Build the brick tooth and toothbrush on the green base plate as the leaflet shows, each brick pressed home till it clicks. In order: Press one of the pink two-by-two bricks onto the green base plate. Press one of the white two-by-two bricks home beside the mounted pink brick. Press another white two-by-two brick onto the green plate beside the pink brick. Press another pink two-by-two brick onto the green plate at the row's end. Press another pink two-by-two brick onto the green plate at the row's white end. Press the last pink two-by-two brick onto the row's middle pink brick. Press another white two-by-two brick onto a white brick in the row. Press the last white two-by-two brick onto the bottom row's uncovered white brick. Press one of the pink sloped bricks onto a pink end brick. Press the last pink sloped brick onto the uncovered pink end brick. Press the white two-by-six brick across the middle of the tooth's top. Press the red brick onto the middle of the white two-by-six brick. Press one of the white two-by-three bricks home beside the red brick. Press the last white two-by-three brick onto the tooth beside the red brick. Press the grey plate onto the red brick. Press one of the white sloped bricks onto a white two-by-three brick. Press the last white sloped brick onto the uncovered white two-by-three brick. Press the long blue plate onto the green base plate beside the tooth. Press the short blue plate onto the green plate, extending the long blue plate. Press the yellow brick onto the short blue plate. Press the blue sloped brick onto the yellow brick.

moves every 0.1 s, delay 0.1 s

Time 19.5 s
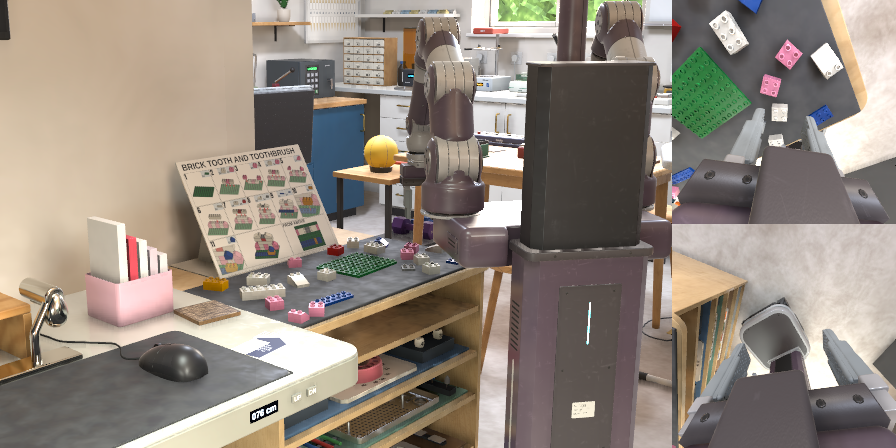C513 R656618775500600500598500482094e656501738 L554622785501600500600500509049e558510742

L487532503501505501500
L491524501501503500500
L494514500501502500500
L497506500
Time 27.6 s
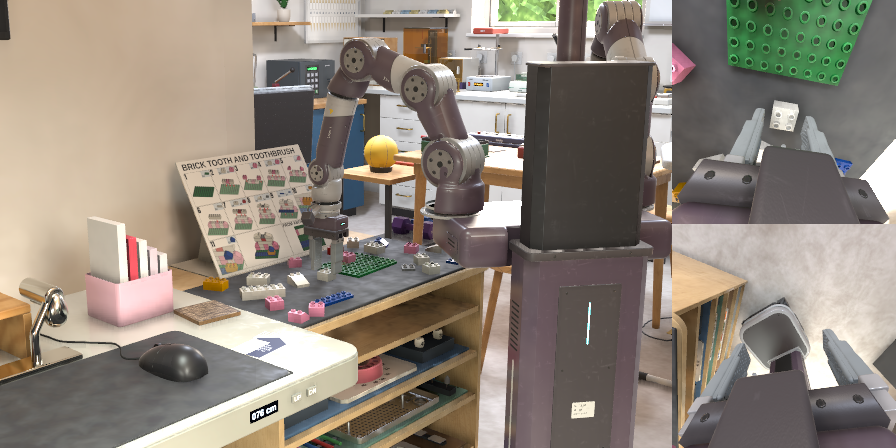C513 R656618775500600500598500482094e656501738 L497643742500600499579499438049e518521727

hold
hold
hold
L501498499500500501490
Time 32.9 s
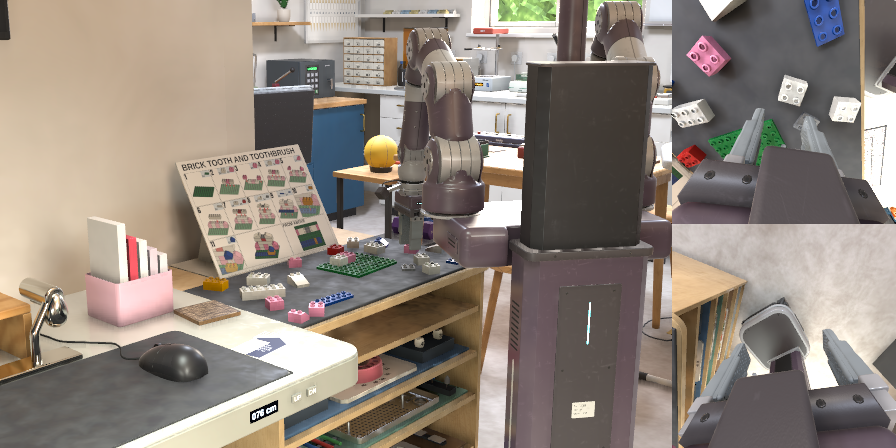C513 R657618775500600500598500482094e656501738 L550636774498600500531501405049e555515745

L508501501
hold
hold
hold
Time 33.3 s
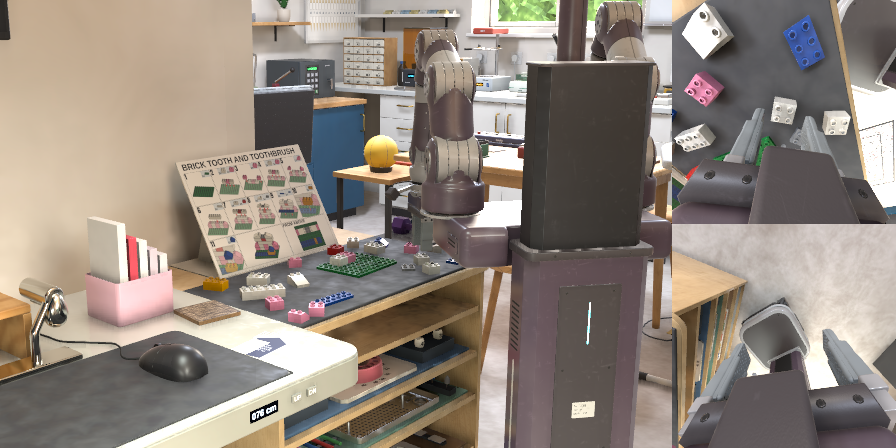C513 R656618775500600500598500482094e656501738 L556637775500600500525500403049e558516745

L501505499
L501511499500499500500
L500516500
L500516500
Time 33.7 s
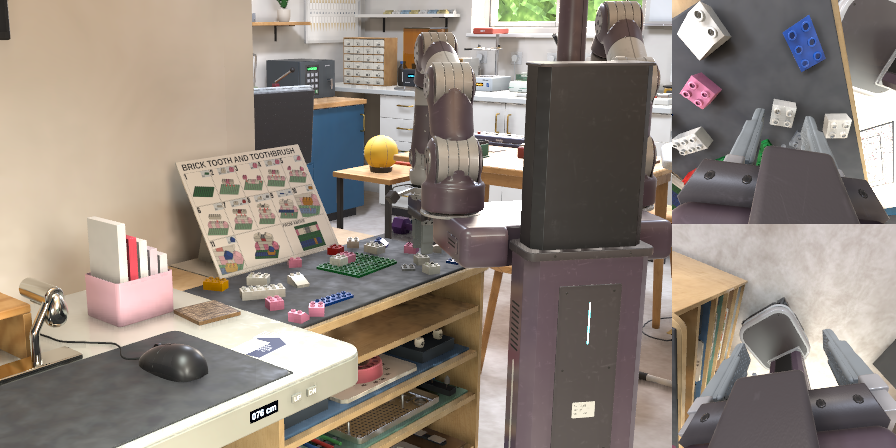C513 R656618775500600500598500482094e656501738 L556639775500600500525500403049e558518747

L500511499
L500505498500500500472
L500501499
hold
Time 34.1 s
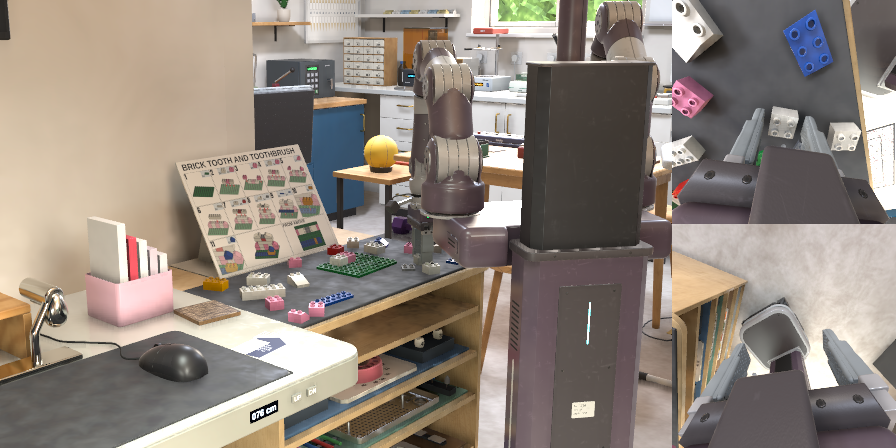C513 R656618775500600500598500482094e656501738 L556644775500600500526500403037e558522750

hold
L500498499501500500490
L498493499501499500490
L493486500500497500500
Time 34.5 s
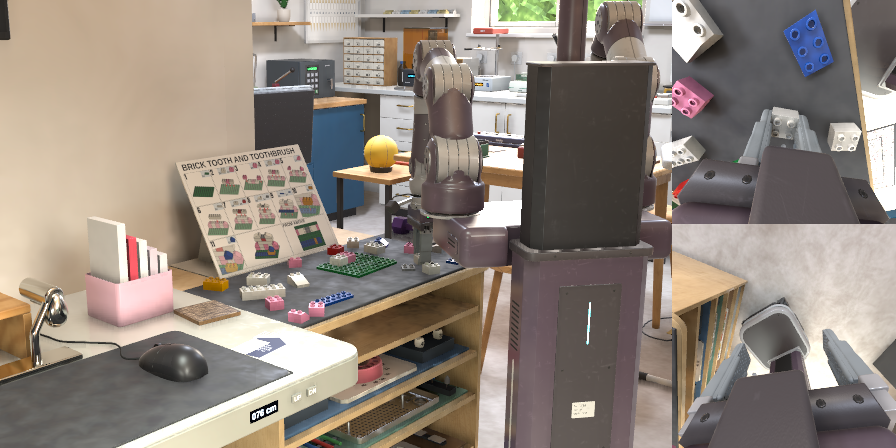C513 R656618775500600500598500482094e656501738 L556644775500600500526500403031e558522750

L480477502500491500500
L464473504500484500500
L449481506499477500500
L439492508499473500500
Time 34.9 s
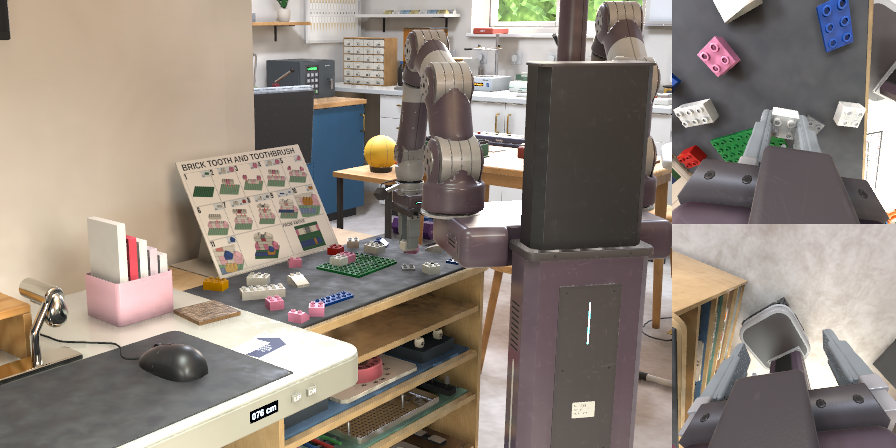C513 R657618775500600500598500482094e656501738 L542634777501600500547500412031e549516745

L437500508500472501500
L442504507500474501500
L457504505500480501500
L473503503500487502500
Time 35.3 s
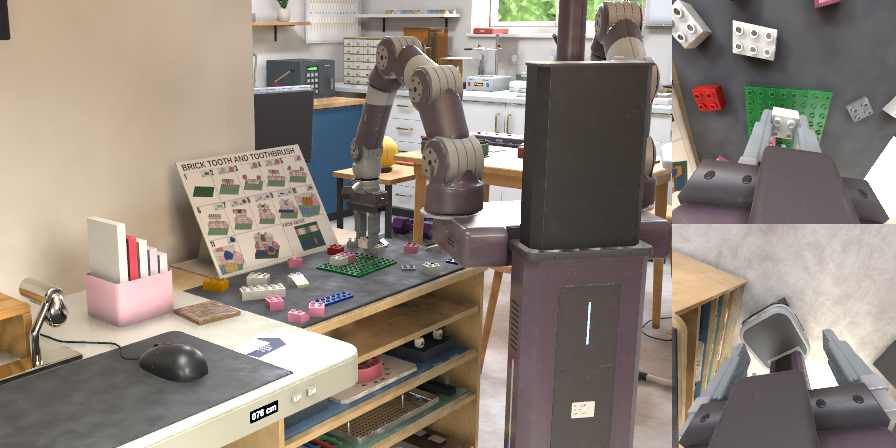C513 R656618775500600500598500482094e656501738 L520635780502600500574499432031e538519745

L487502501500494502500
hold
hold
hold
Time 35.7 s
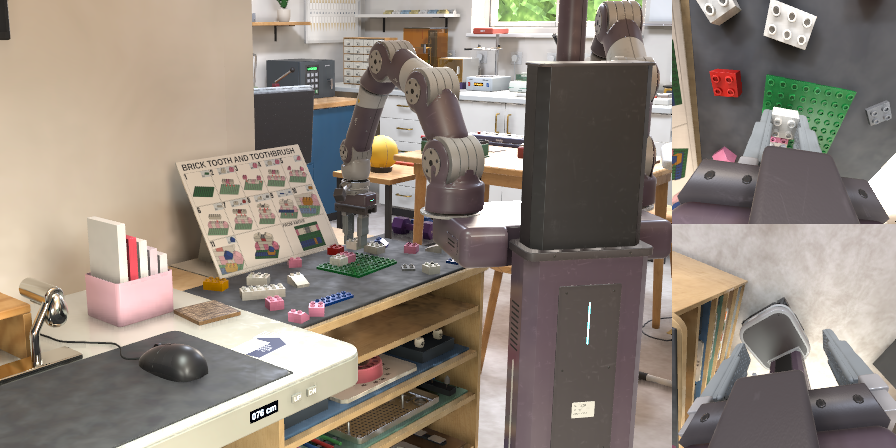C513 R656618775500600500598500482094e656501738 L515636781500600500579500438031e534522746

L500502500
L500506500
L500509499
L500509499
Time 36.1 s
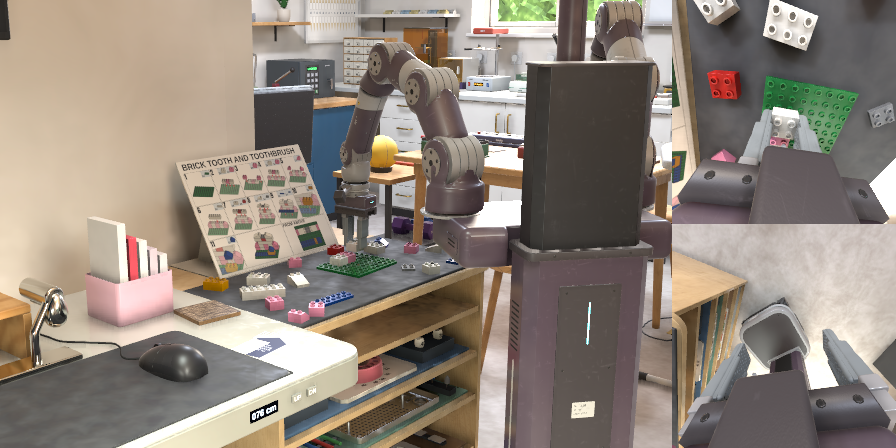C513 R656618775500600500598500482094e656501738 L515638781500600500579500438031e534523747

L500508498
L500506498
L499504499
L500503499
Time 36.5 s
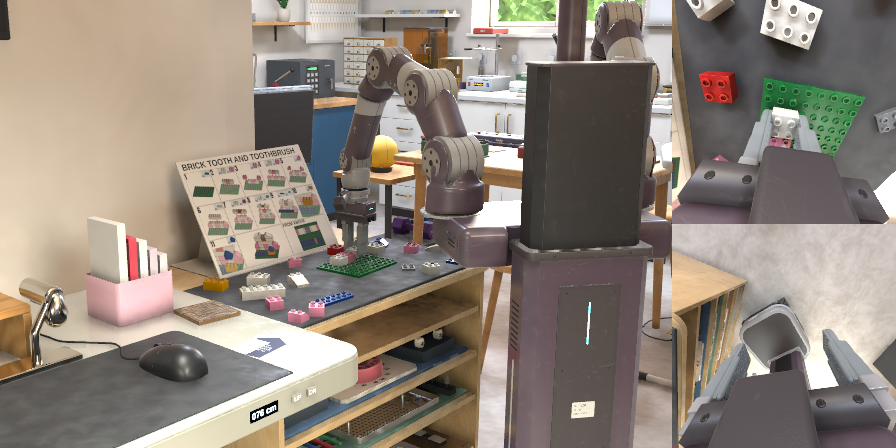C513 R656618775500600500598500482094e656501738 L515642781500600500579500438031e533525748

L500505499
L501507499
L500508500
L500508500
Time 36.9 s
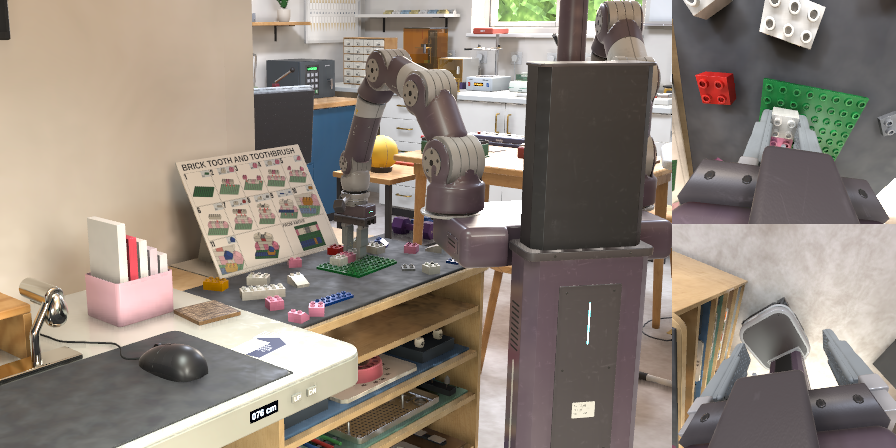C513 R657618775500600500598500482094e656501738 L514643781500600500579500438031e532527749

L500508499
hold
L500504499
L500500499
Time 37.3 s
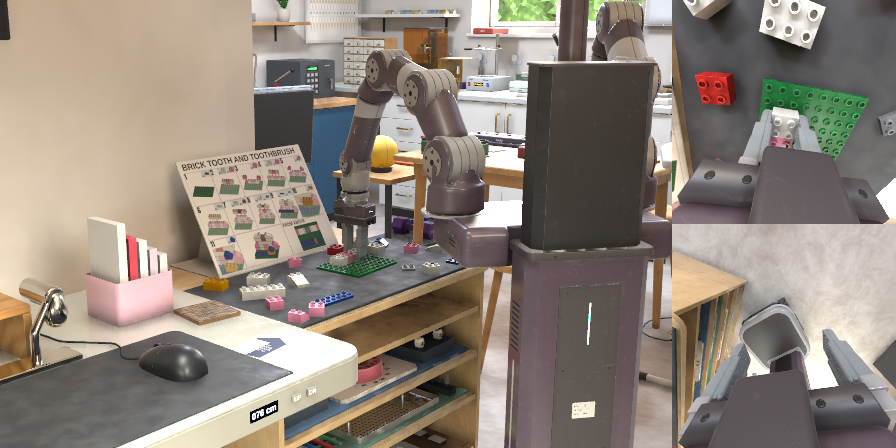C513 R657618775500600500598500482094e656501738 L514643781500600500579500438031e532527749

hold
hold
hold
L500499499500500500512
hold
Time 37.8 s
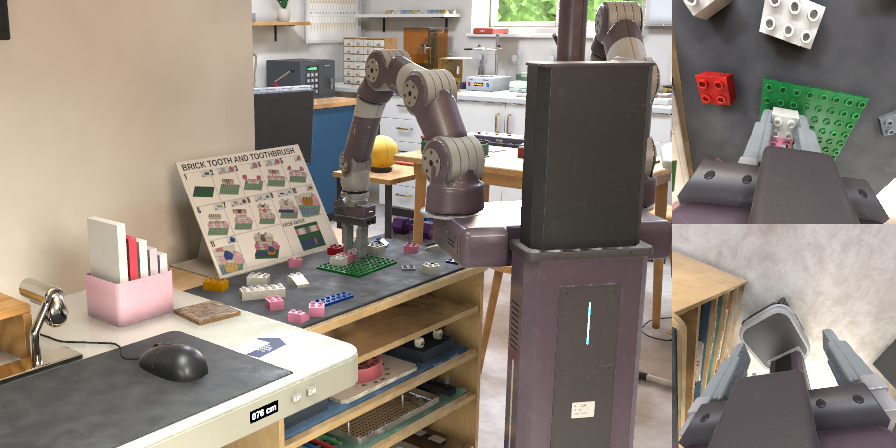C513 R656618775500600500598500482094e656501738 L514643781500600500579500438031e532527749

hold
L501499500
L501496500
L501489500
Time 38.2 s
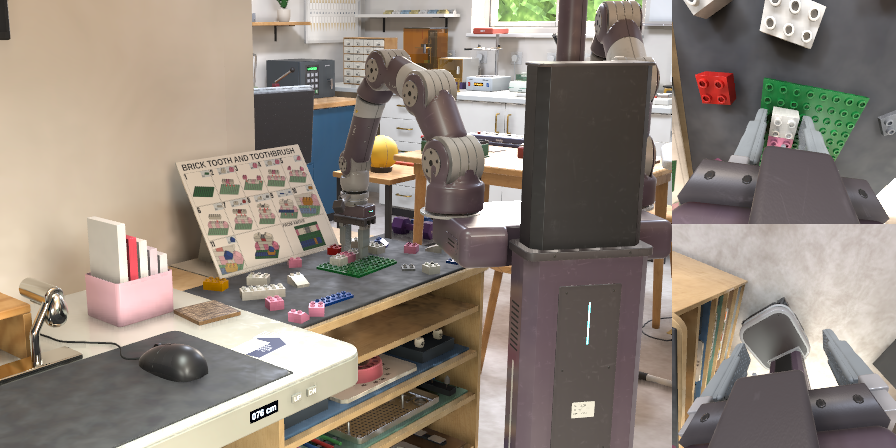C513 R656618775500600500598500482094e656501738 L514643781500600500579500438043e532527749

L508482504500498500500
L520476510500495500500
L535480519500492500506
L550489529500489500500
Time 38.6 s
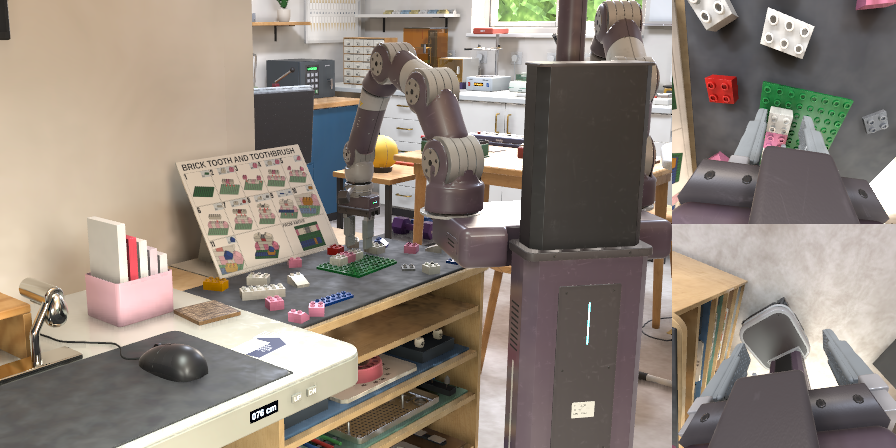C513 R656618775500600500598500482094e656501738 L520635784500600500582500442044e539521748

L558499534500487500500
L559506533500487499500
L550508527501489499500
L535506518501492499500
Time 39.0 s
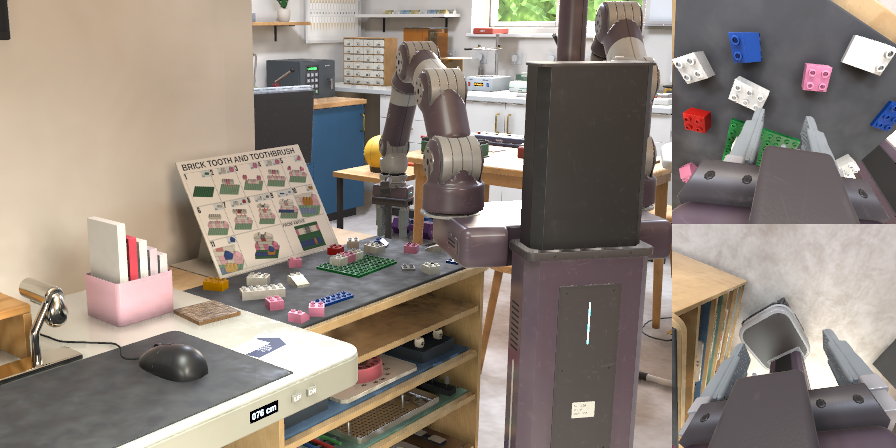C513 R656618775500600500598500482094e656501738 L541635796499600499590501457049e550523754

L519503510501496499500
L507501504
hold
L500500499
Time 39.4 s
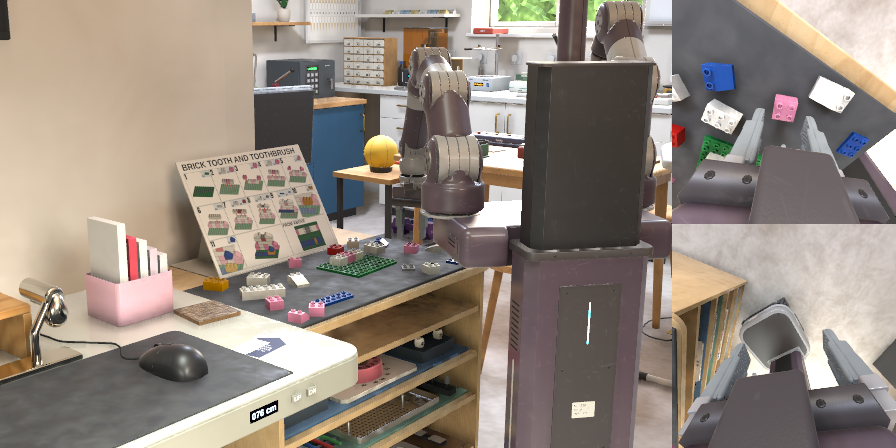C513 R656618775500600500598500482094e656501738 L551637801499600500593501463049e556526757

hold
L500502500
L500508500500499499500
L501513500
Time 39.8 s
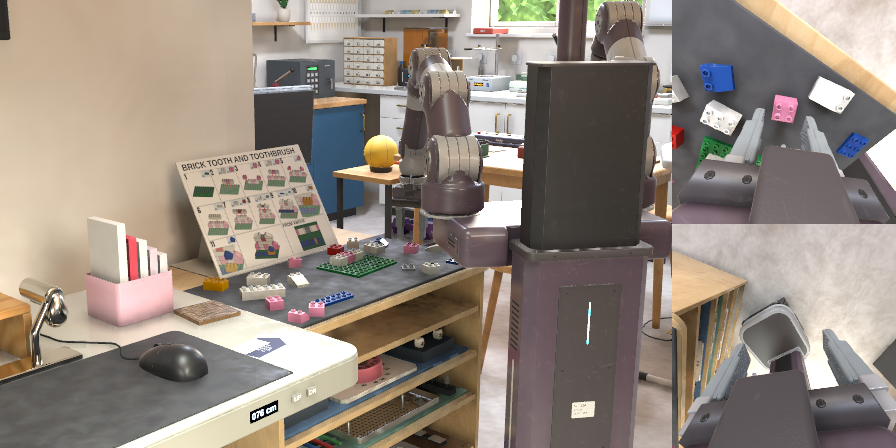C513 R656618775500600500598500482094e656501738 L551637802500600500593500463049e556526757

L500516500
L500514500
L500508500
L500503499500500500472
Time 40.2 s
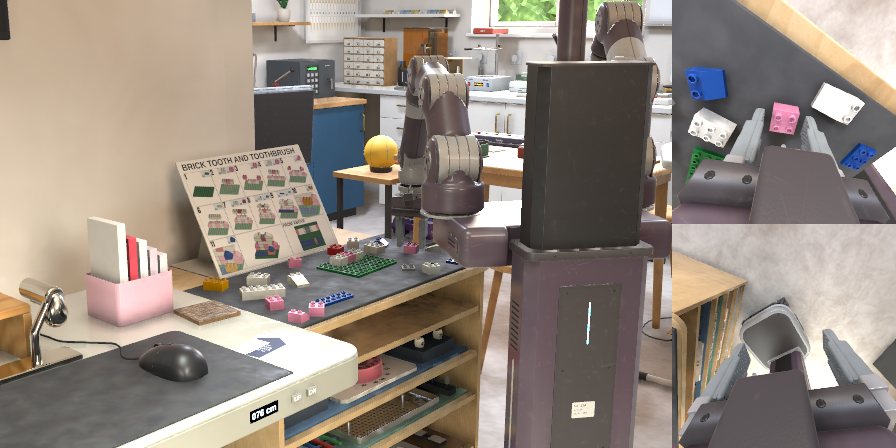C513 R656618775500600500598500482094e656501738 L551644802501600500593499464049e555531760

L500500499
hold
hold
L499495499501500500490
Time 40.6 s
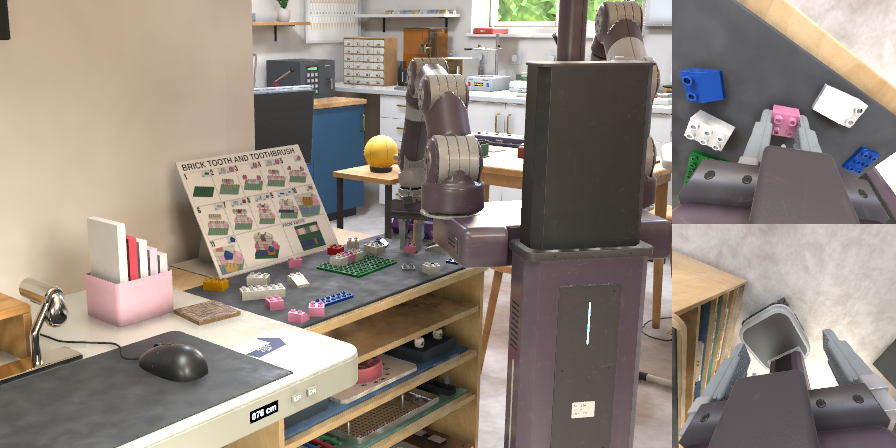C513 R656618775500600500598500482094e656501738 L551645802501600500593499464031e555532760

L497489497501501500490
L489481490500502500500
L476474479499504500500
L461475468499506500500
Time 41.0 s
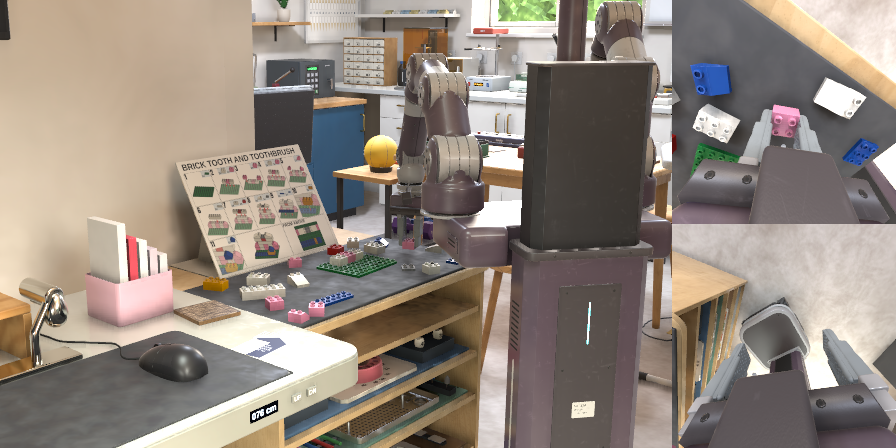C513 R657618775500600500598500482094e656501738 L549641800501600501593500463031e554528758

L449485459499508501500
L444494454499509501500
L442498452499509501500
L442500452499509501500
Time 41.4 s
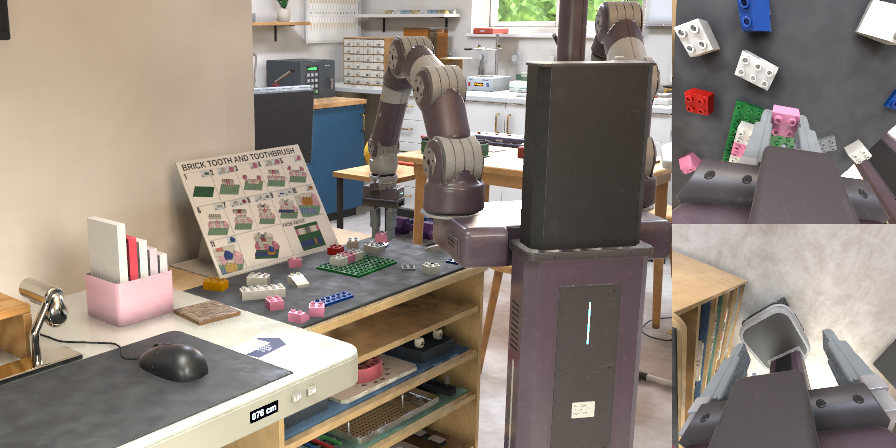C513 R656618775500600500598500482094e656501738 L529634785501600501588499453031e543519747

L443500453499509502500
L450502458499508502500
L461505468499506501500
L476506479499504501500
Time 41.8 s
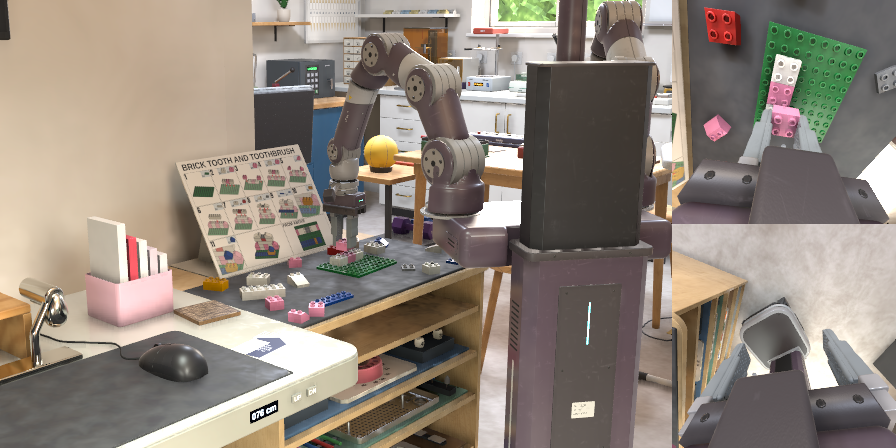C513 R656618775500600500598500482094e656501738 L506634766501600501581500442031e529518737

L489504490
L497502497
hold
hold
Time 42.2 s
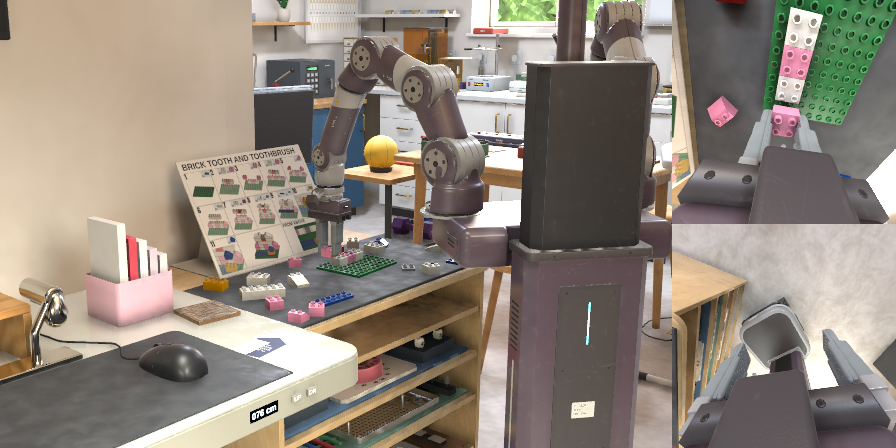C513 R656618775500600500598500482094e656501738 L499636761500600500579500439031e524519735

L501499499
hold
hold
L500503499
L500507499500501500500
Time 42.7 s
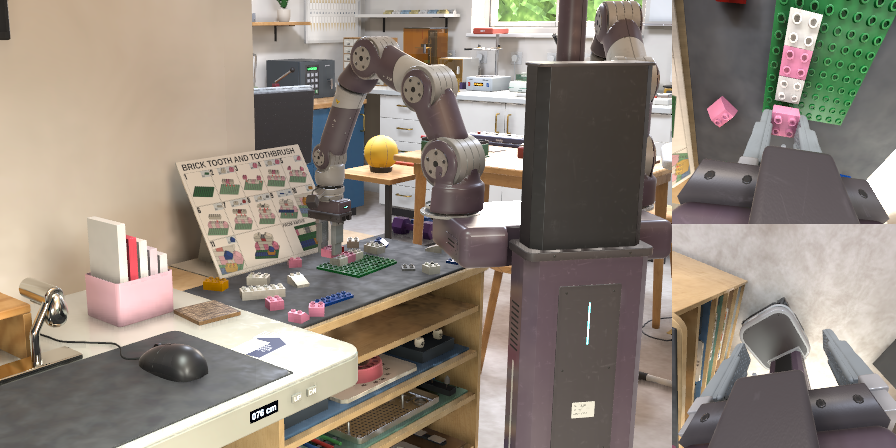C513 R656618775500600500598500482094e656501738 L499636761500600500579500439031e524519735

L501509499
L501509500
L501508500
L501506500
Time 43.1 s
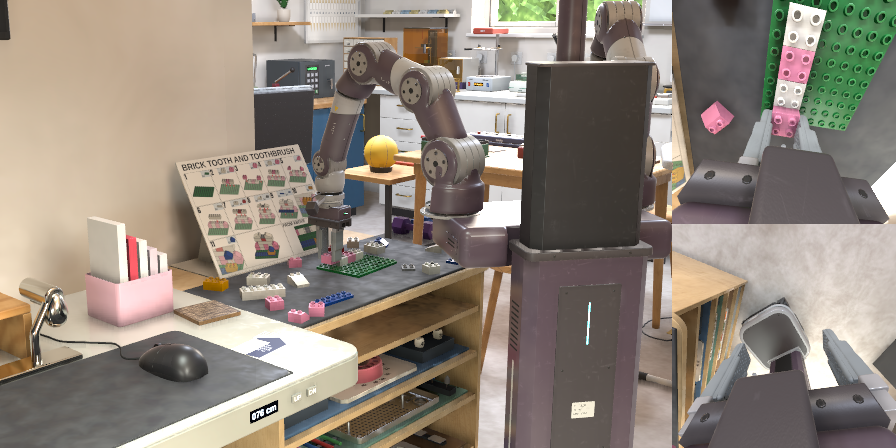C513 R656618775500600500598500482094e656501738 L499641761500600500579499438031e523522736

L501504500
L501503500
L501504499
L501507499
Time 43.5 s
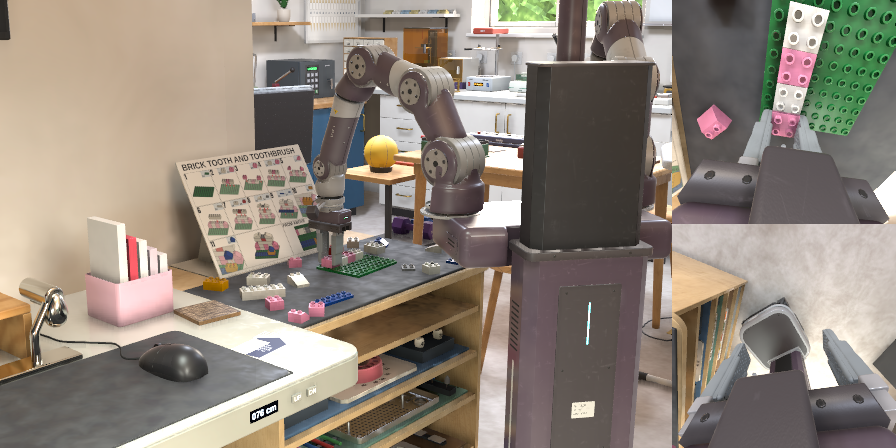C513 R656618775500600500598500482094e656501738 L499643761500600500579500438031e522524737

L501509499
L501509499
hold
L501508499
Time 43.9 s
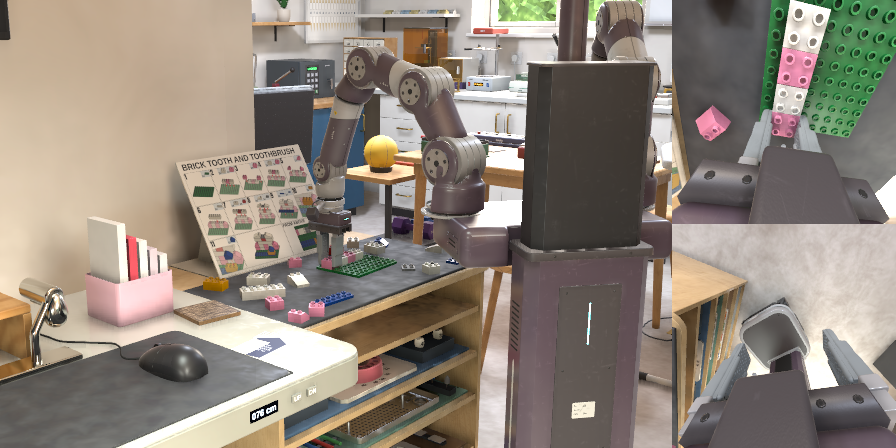C513 R657618775500600500598500482094e656501738 L499643761500600500579500438031e521525738

L501504499
L501501499
L501500499
hold
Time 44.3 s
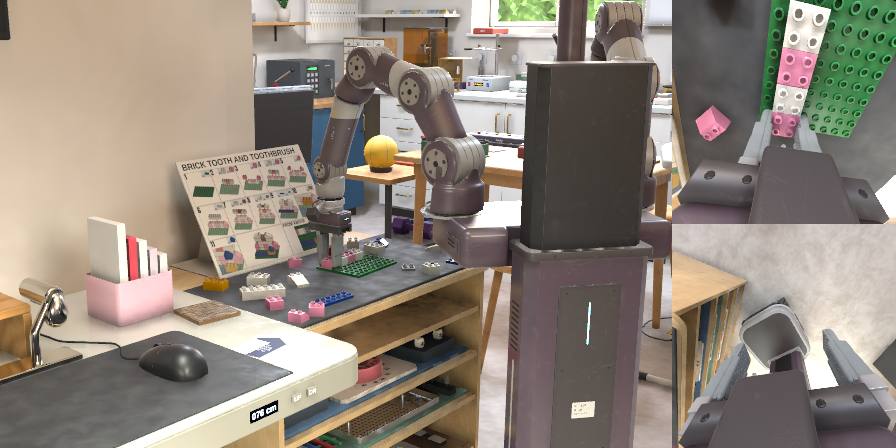C513 R656618775500600500598500482094e656501738 L499643761500600500579500438031e522524737

hold
L501500499500500500512
hold
hold
hold
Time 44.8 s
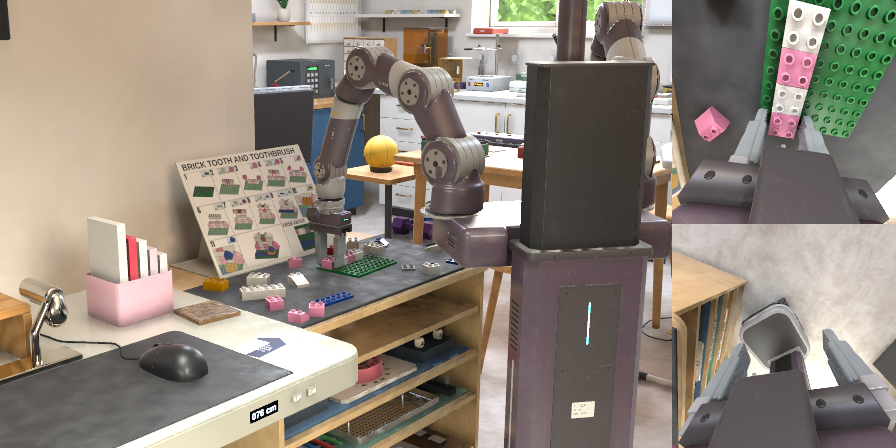C513 R656618775500600500598500482094e656501738 L499644761500600500579500438043e522525738

L501495499
L501488499
L500482495500499500500
L499478488500497500500
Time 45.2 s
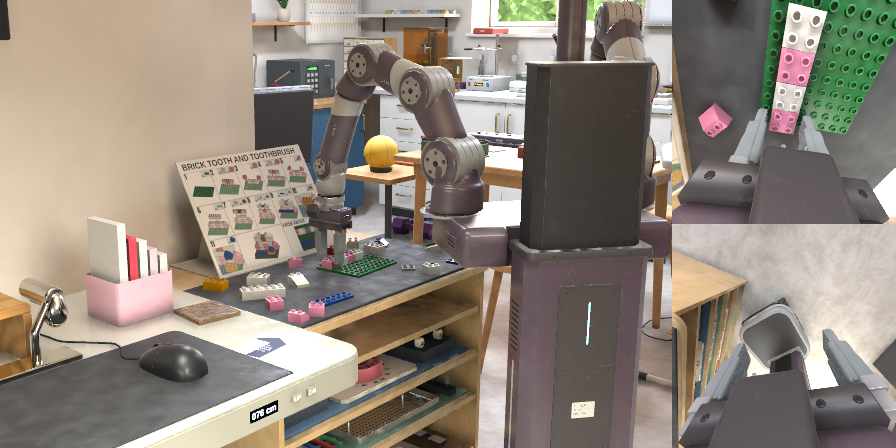C513 R656618775500600500598500482094e656501738 L499640761500600500579500438043e523523737

L498481475500494500500
L497490459500491500500
L496497448500489500500
L495500443499487500500
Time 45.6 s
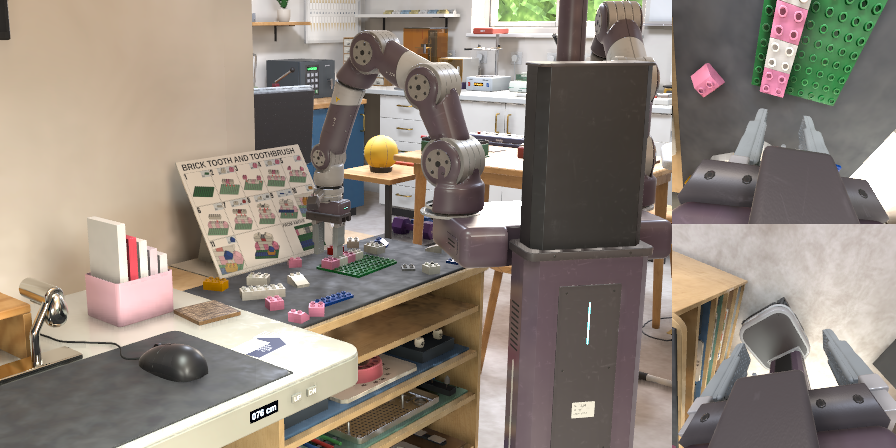C513 R656618775500600500598500482094e656501738 L498635748500600501585500447043e524516728

L496500440499486500500
L496500440499487500500
L496500440499487500500
L495500439499486500500
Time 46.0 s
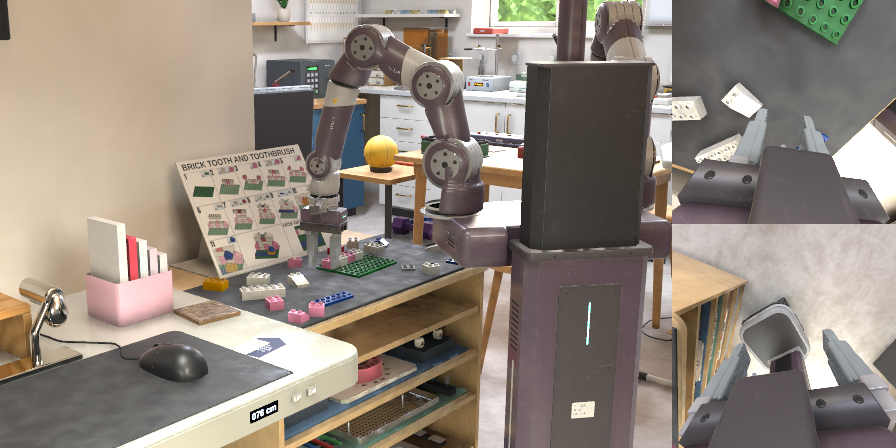C513 R656618775500600500598500482094e656501738 L496635720500600501594500467043e520513710

L495500439499486500500
L496501439498487500500
L496502441498487500500
L496504444498487500500
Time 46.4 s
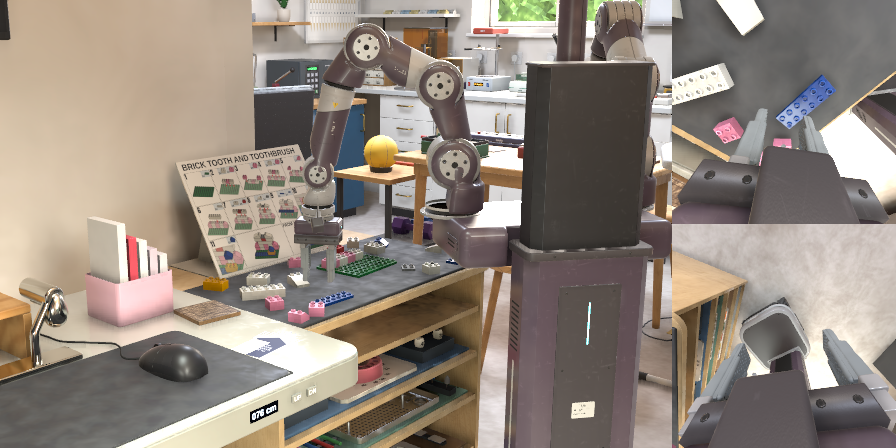C513 R656618775500600500598500482094e656501738 L493635697500600502599500484043e518512698

L497505453498490500500
L499505467498493500500
L500503482499496500500
L500501493
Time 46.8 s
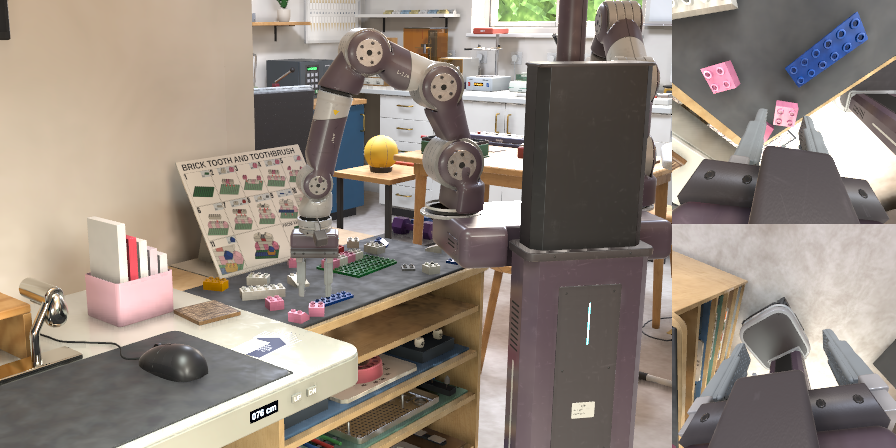C513 R656618775500600500598500482094e656501738 L492637680500600501600500497043e516514686

hold
hold
hold
hold
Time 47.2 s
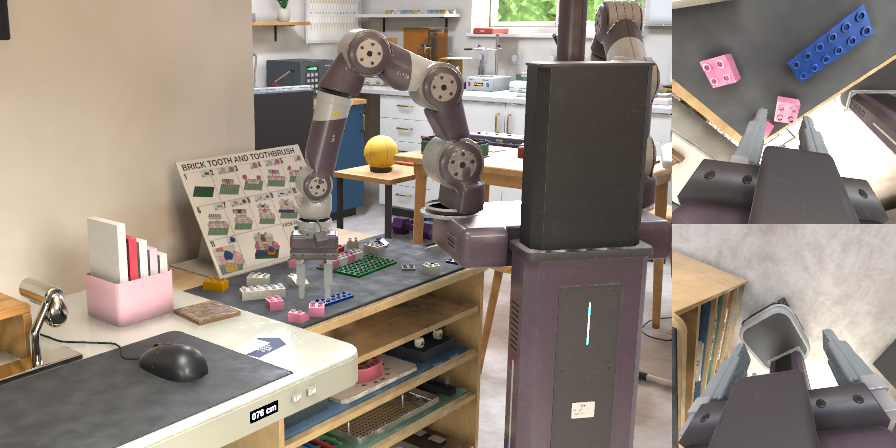C513 R656618775500600500598500482094e656501738 L492637680500600501600500498043e516515685

hold
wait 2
L501501502499499501506
L502503502
L503504502
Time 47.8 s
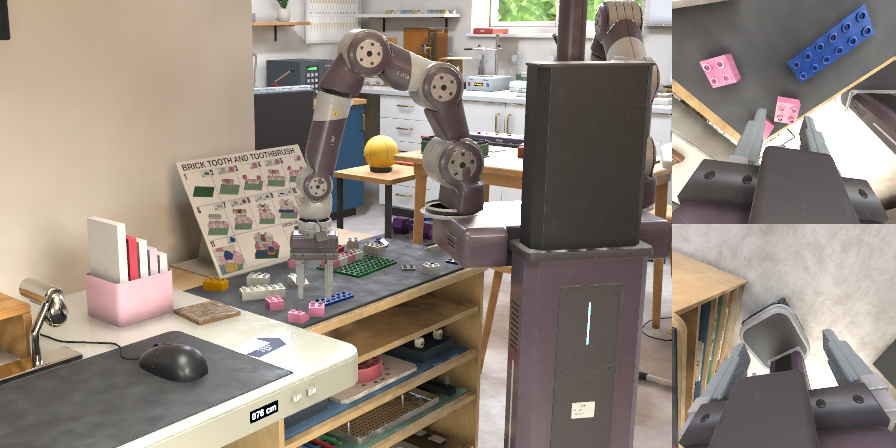C513 R656618775500600500598500482094e656501738 L492638680500600500600500498049e516515685

L503505502
L502511502
L501517501
L501514500
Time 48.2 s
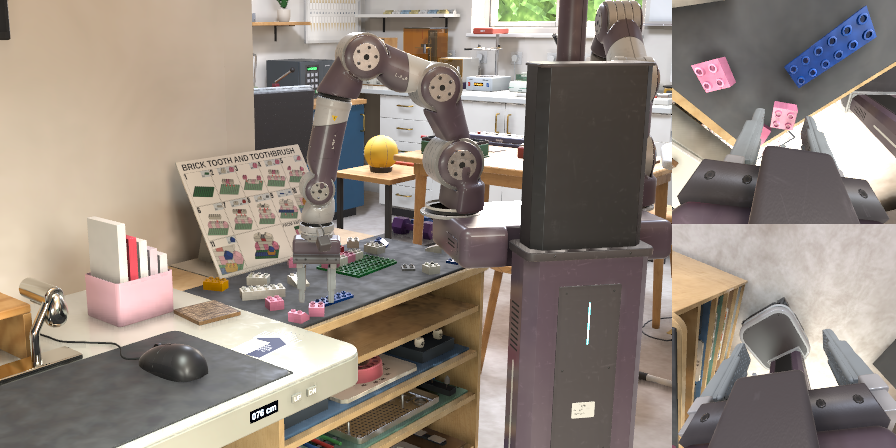C513 R656618775500600500598500482094e656501738 L493641681500600500600500499049e514517685

L500506500500499500472
L500501500
hold
hold
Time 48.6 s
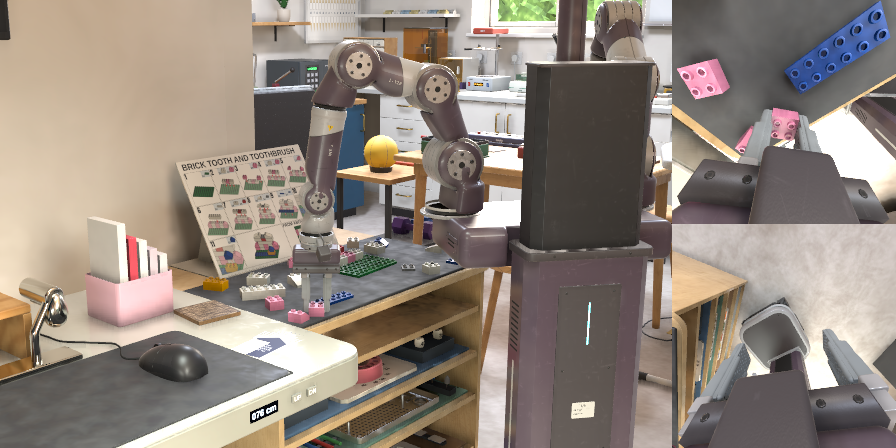C513 R656618775500600500598500482094e656501738 L493645681500600500600500499031e511520685

L501498501500500500490
L502493505500501500500
L503485512500503500500
L506475527500505500500
